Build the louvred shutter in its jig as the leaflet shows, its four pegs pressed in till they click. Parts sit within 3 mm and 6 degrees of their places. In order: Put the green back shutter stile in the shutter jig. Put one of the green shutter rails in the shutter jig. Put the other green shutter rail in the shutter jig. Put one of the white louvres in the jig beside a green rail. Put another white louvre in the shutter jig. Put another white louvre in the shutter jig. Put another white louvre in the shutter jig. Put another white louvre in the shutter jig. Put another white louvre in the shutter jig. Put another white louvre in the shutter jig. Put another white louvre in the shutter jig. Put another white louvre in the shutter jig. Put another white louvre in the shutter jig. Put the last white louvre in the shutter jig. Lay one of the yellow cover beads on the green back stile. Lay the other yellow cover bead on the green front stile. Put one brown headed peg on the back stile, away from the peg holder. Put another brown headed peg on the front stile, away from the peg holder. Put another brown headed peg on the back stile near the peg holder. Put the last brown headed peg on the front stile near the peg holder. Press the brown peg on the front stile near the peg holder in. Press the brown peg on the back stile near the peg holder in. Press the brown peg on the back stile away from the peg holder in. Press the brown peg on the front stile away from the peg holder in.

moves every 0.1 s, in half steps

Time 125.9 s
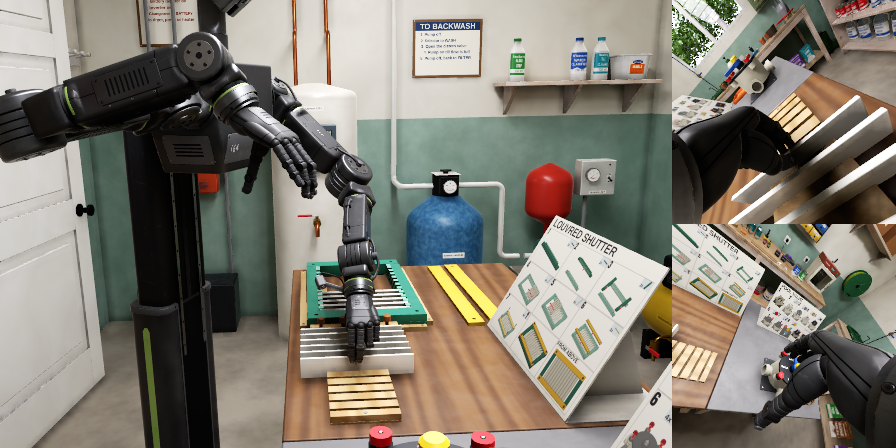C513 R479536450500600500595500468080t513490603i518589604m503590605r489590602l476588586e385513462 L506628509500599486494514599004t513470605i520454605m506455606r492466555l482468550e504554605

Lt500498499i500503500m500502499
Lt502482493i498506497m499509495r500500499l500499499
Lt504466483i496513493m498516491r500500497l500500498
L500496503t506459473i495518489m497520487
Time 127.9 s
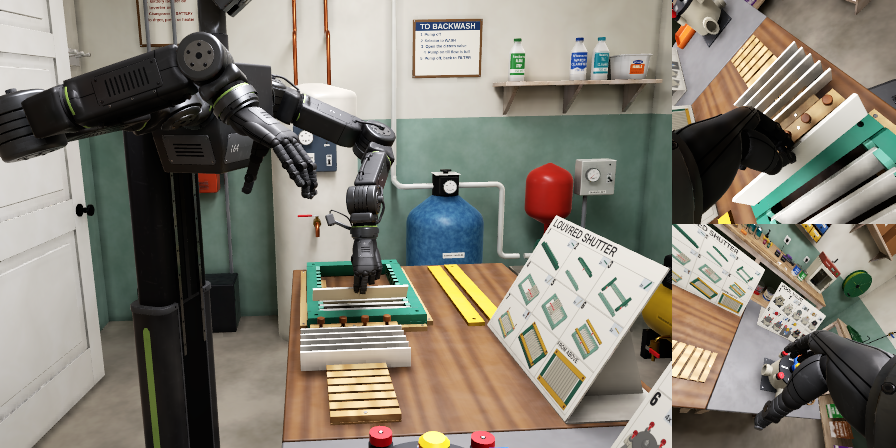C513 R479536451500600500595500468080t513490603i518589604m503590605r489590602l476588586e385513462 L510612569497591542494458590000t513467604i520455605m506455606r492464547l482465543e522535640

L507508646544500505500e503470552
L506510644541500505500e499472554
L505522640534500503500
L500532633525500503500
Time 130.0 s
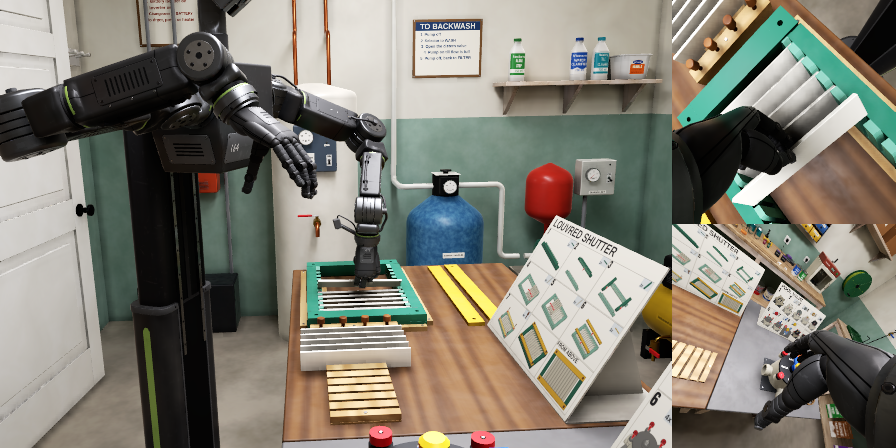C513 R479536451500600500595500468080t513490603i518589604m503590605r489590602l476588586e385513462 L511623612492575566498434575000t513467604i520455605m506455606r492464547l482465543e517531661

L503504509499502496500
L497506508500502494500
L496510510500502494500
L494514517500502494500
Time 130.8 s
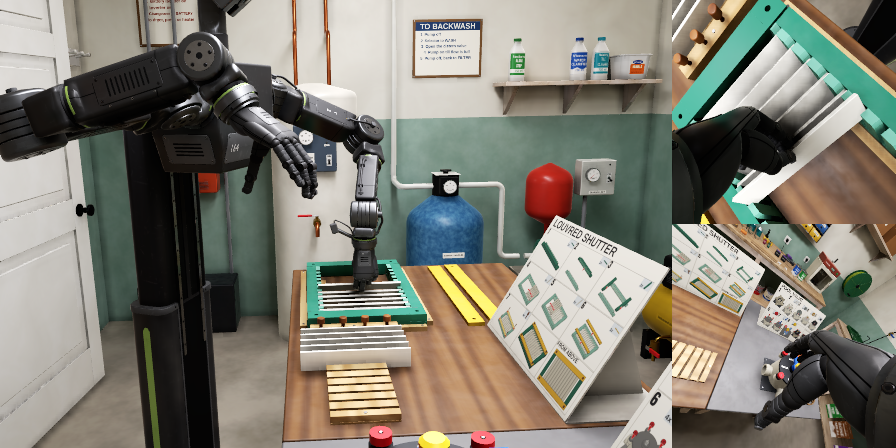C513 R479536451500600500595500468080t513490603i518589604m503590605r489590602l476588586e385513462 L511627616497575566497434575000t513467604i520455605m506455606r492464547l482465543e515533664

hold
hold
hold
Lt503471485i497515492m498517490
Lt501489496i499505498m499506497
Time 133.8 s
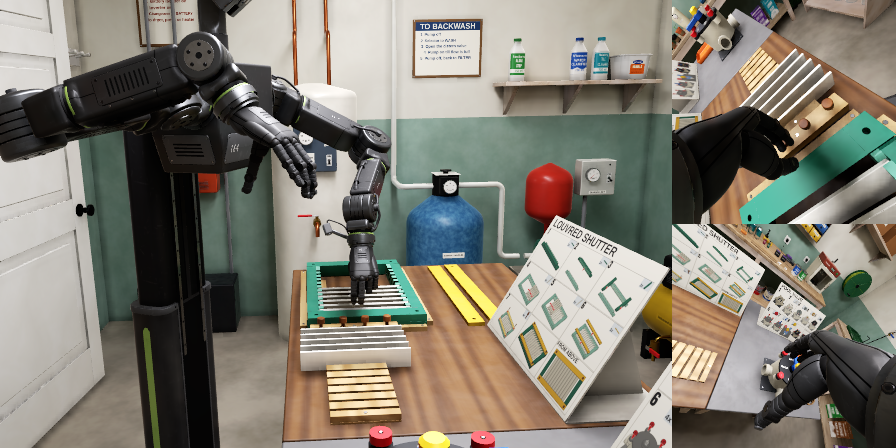C513 R479536450500600500595500468080t513490603i518589604m503590605r489590602l476588586e385513462 L508617562499597523495477597015t513475604i520447606m505447605r492466555l482467550e519540642

L493502360458500496500e482546426
L493502360459498498500e474548425
L493502360460498496500e469550422
L491508361460498496500e463548416
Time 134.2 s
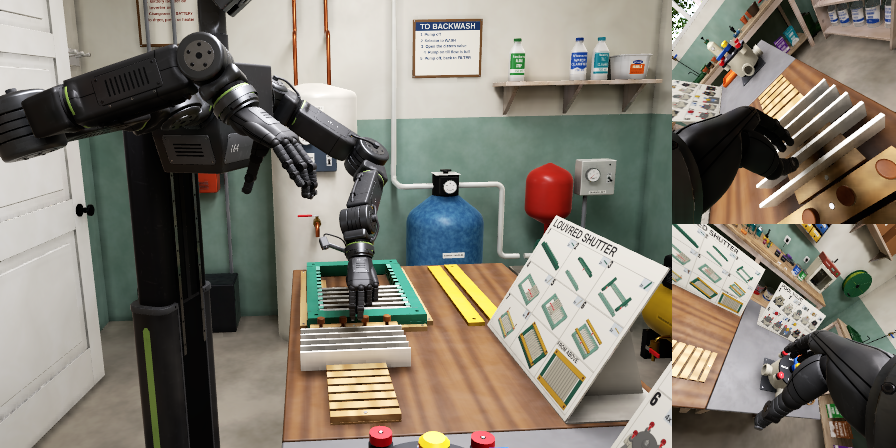C513 R479536450500600500595500468080t513490603i518589604m503590605r489590602l476588586e385513462 L507618538500600502494498600015t513475604i520447606m505447605r492466555l482467550e516547630

L492522371469498497500
L494538387477498497500
L496550424
L496552459493500498500
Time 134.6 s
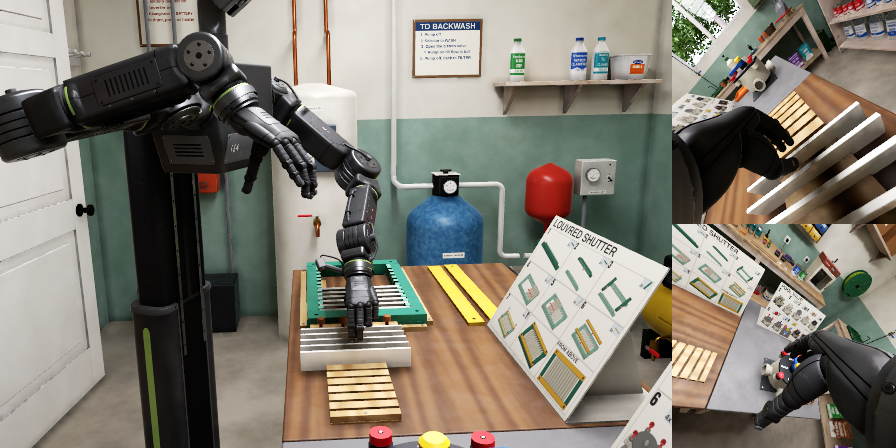C513 R479536450500600500595500468080t513490603i518589604m503590605r489590602l476588586e385513462 L506623518501599488494512599015t513475604i520447606m505447605r492466555l482467550e510553615

L497538489
L499522501
hold
hold
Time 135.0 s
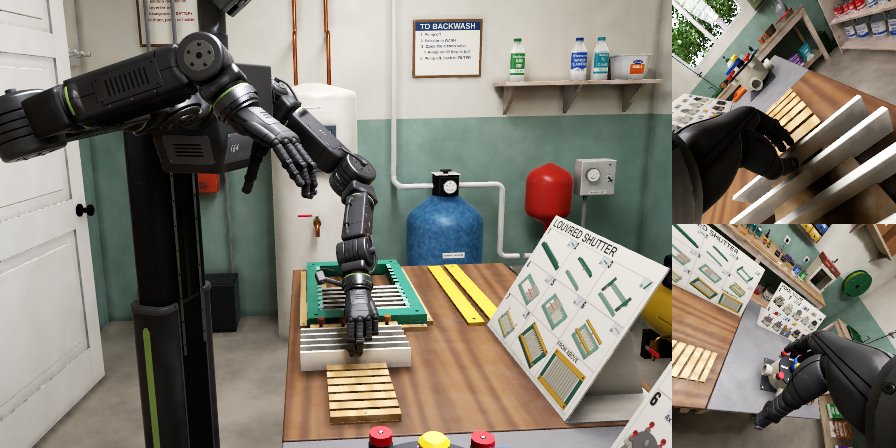C513 R479536451500600500595500468080t513490603i518589604m503590605r489590602l476588586e385513462 L506628516501599486494514599015t513475604i520447606m505447605r492466555l482467550e507555612

hold
hold
L499498501t500496500i500506500m500505500
hold
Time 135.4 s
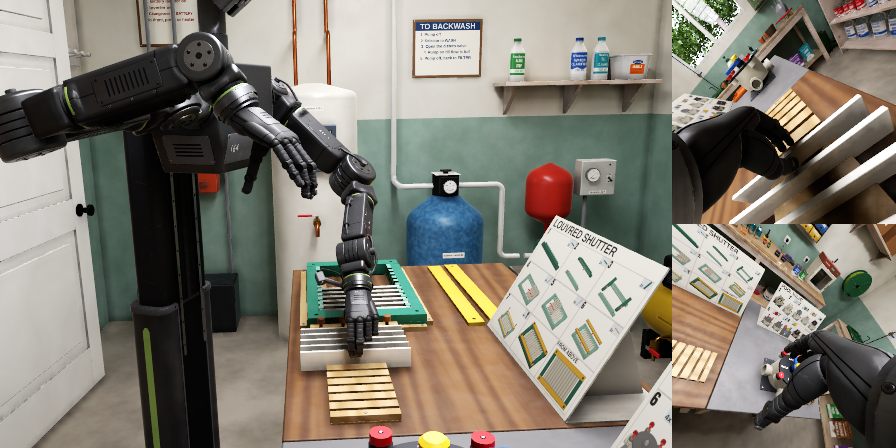C513 R479536450500600500595500468080t513490603i518589604m503590605r489590602l476588586e385513462 L506628516501599486494514599014t513474604i520448606m505447605r492466555l482467550e507555612

Lt500496500i500507500m500505500
Lt500496500i500507499m500506499
Lt500496500
Lt500501500i499502499m500505500
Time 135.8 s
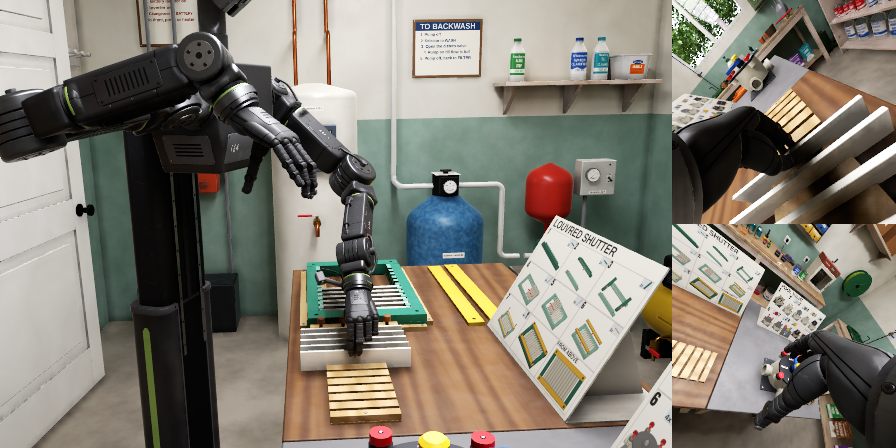C513 R479536450500600500595500468080t513490603i518589604m503590605r489590602l476588586e385513462 L506628516501599486494514599003t513471605i521455606m505454605r492466555l482467550e507555612

Lt501492497i498505498m500502498
Lt503475489i496512495m499509495r500500498l500500498
Lt505462478i495518491m498515490
Lt506461475i495521489m498517489r500500497
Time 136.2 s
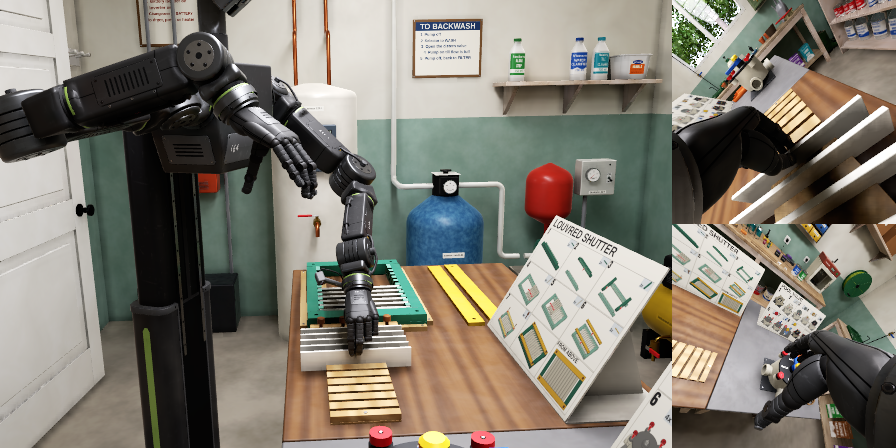C513 R479536450500600500595500468080t513490603i518589604m503590605r489590602l476588586e385513462 L506628516501599486494514599000t513468604i519456605m505455605r492466554l482467549e507555612

L499486501i495522488m498518488l500500498
L499462501r500500498
L498430507r500500498l501500498
L500402517504500501500r500500498l501500498
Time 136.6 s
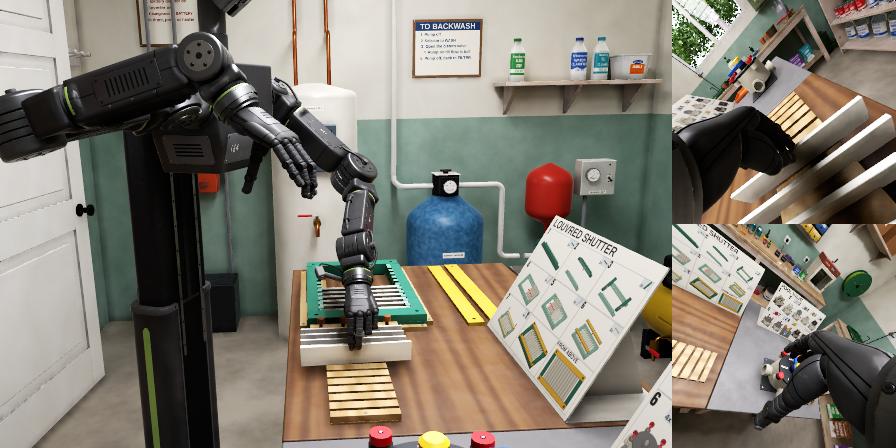C513 R479536450500600500595500468080t513490603i518589604m503590605r489590602l476588586e385513462 L506623516501599486494514599000t513467604i520456606m506455605r492466551l482467547e509554614

L501404547513500502500
L506432584524500502500m498519488r500500498l500500498
L505466617532500502500e544448566
L507490637540500504500
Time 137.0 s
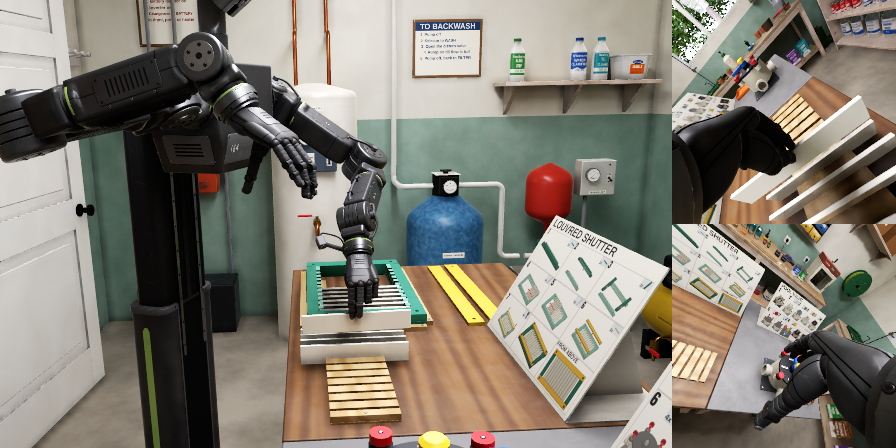C513 R479536450500600500595500468080t513490603i518589604m503590605r489590602l476588586e385513462 L507611526501600496493504600000t513467604i520455606m505455605r492466549l482467545e516547623

L506500644542500504500t506464476r499499499l500499499
L506504644542500504500
L506506644542502504500
L507506646542502504500e517458564
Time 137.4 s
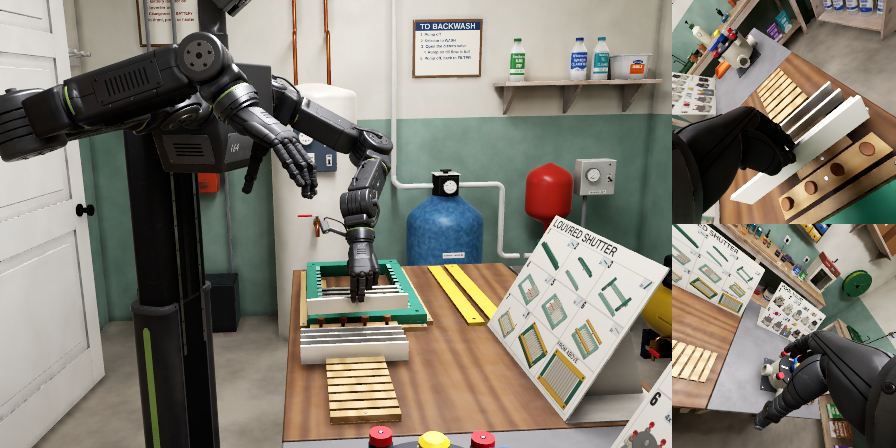C513 R479536451500600500595500468080t513490603i518589604m503590605r489590602l476588586e385513462 L508611547499599515493485599000t513467604i520455606m505455605r491466548l482466544e520540635

L507506646544500505500r500499499l500499499e513458560
L509506647545500504500e509462558
L507506646545500504500e505464557
L507508646544500502500e500468558
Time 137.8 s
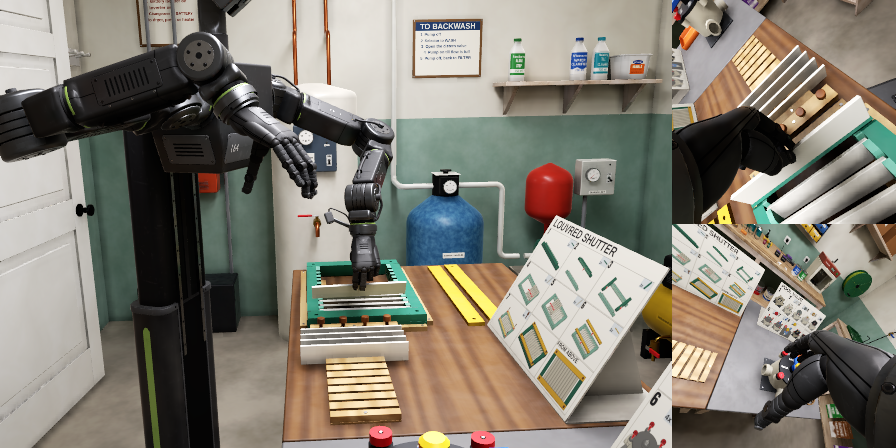C513 R479536450500600500595500468080t513490603i518589604m503590605r489590602l476588586e385513462 L510612573498591541494459591000t513467603i520455606m505455605r492465547l482465543e522533645

L507508646542500504500e496472557
L507510646542500504500e493474556
L506516644537500503500e488480559
L502526637530500502500e482486562
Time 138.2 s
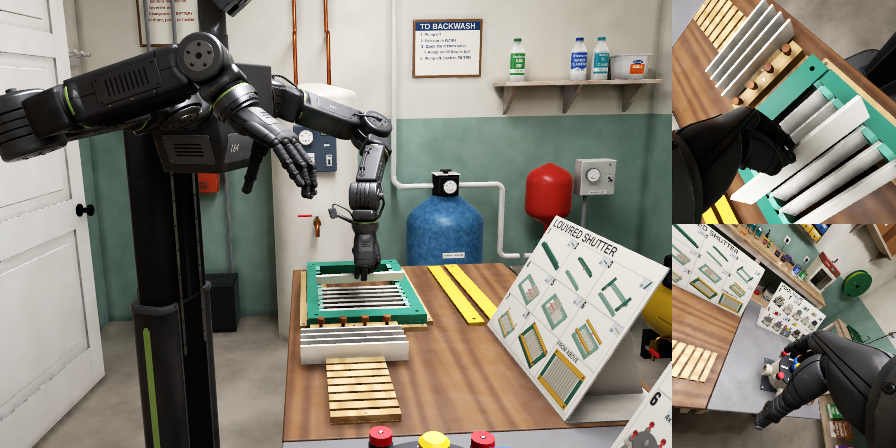C513 R479536450500600500595500468080t513490603i518589604m503590605r489590602l476588586e385513462 L511613597496580560495440580000t513467603i520455606m505455605r492465547l482465543e521529655

L499534623521500502500
L495536599
L495528569
L497518537
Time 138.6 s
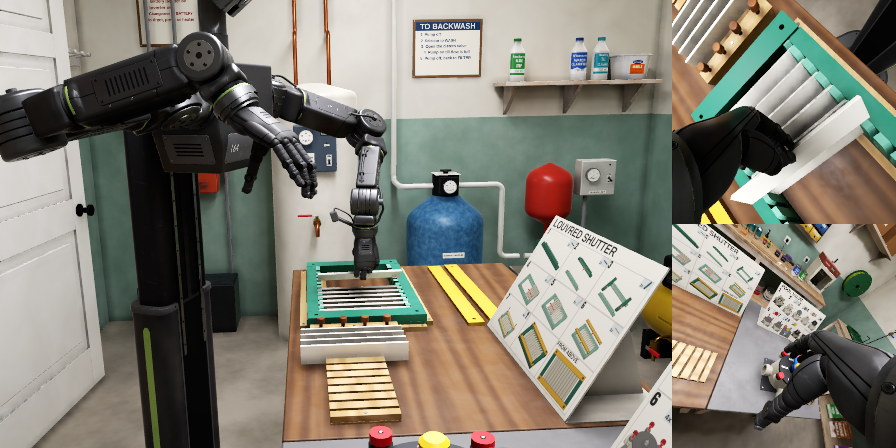C513 R479536451500600500595500468080t513490603i518589604m503590605r489590602l476588586e385513462 L511618614496574567495433574000t513467603i520455606m505455605r492465547l482465543e517528664

Lt505464477r500499500
hold
hold
hold
